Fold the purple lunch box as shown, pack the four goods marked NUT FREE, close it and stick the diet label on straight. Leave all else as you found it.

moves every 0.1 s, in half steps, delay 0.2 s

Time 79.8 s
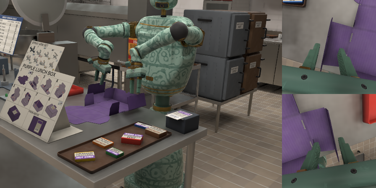C516 R439616724480596519429473565041e418551778 L494617675500592461429527565040e546532660

R486496451490500479500 L416504447543494491500
R487496457490502479500 L425514460541496493500
R489496463489502483500 L442530475537496493500
R491498465489500485500 L449546486533496493500
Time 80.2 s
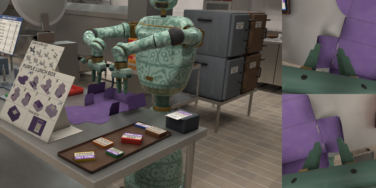C516 R437615714496599512426489567036e419554777 L476616664509599493428511568037e542538661

R494498473493500489500 L464540493524496496500
L484520501
R502498500
hold
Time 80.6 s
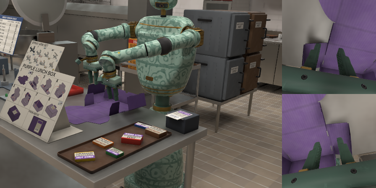C516 R435615707506600507426500567036e420557775 L467624661514598516426500567037e528552670

hold
L505524506500500500497
L511546515500502500500
L511552515
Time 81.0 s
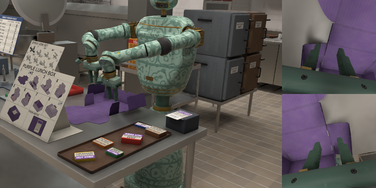C516 R435615707506600506426500568036e420557775 L467624661513598515426500567037e527552671

L507544509500500500490
L504528504
L502512502500500500476
L502502502
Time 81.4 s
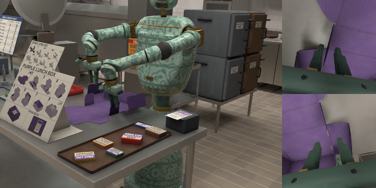C516 R435615707506600506426500568036e420557775 L469635664514598516426500568024e528558671

L502500502
hold
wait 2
L500500500498500502500
L502500502496500506500
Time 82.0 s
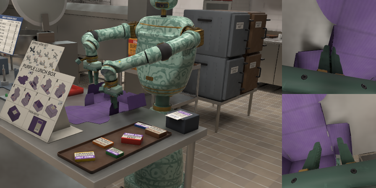C516 R435615707506600506426500568036e420557775 L469636664514598515426500568001e528559671

L504498502489500509500
L507496507478500518500
R500500500498500500500 L509494509470500528500
R504506498494500505500 L515494513463500533500
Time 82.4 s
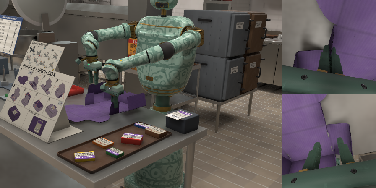C516 R435615707506600506426500568036e420557775 L469635665509599509426500568001e531557669

R506514498487500511500 L517494515459500537500
R506520498483500515500 L518498520461500537500
R506522498483500517500 L516500519463500537500
R506520498483500517500 L515504517465500533500
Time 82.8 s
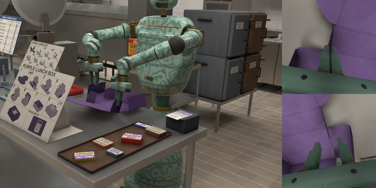C516 R436617707500600499426501567036e419558777 L472633667482596480426501567001e543549660

R506520498485500515500 L511506515470500528500
R500536498491500507500 L509506511480500518500e500518502
R495552494496500502497 L505506506489502509500
R495556492 L502506504496502504500
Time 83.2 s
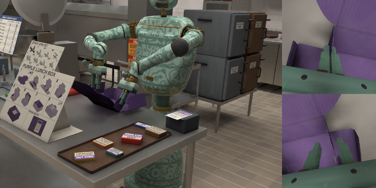C516 R437622706489599488426500567036e418562781 L475633670460581457426499567001e548551658

R495550494500500500492 L502506502500500500500
R496532498
R498512498500500500476
hold
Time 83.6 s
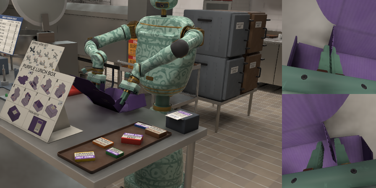C516 R436634705489599487426500568024e421569781 L475633671457578454426499568001e548552659

hold
hold
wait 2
L502506500502500498530
hold
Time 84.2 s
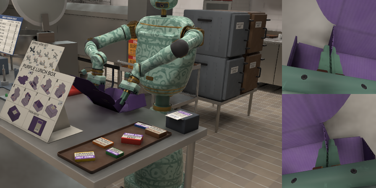C516 R435635705489599488426500567001e421570781 L475633671457578454426499568001e548552659

R500500500498502500500 L502504500500500498534
L500498502
R500500502498500502500 L505494506
R502500502496500504500 L522492522504500496500
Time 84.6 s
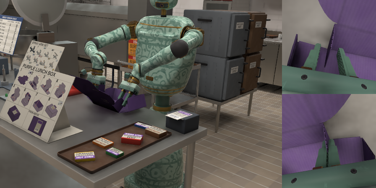C516 R435635705489599487426500568001e421570781 L475634671458578454426500568036e548553659

R504500502494500505500 L541492539509500493500
R504502504491500509500 L552494554511500491500e506488496
R504502504487500511500 L555494559513500489500
R505502506485500513500 L554494556511500489500
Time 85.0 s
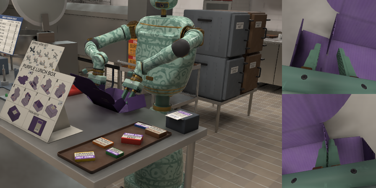C516 R436635705486598484426500568001e421570782 L482632677461582458426499568036e549552658

R505502506485500515500 L546494548509500491490
R505502506485500515500 L528498526507498493500
R505502506483500515500 L509502509502498496465
R505504506485500515500
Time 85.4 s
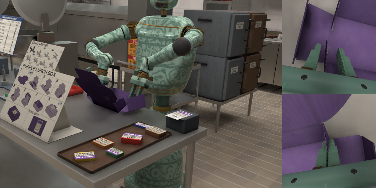C516 R437635706475593473426500568001e420572786 L492631688466587464427499568026e550550657

R504504506487500513500 L498502500
R504504506487500511500 L498502502
R504504506487500511500 L498504500502500498500
R504506506487500513500 L492508495513500489500
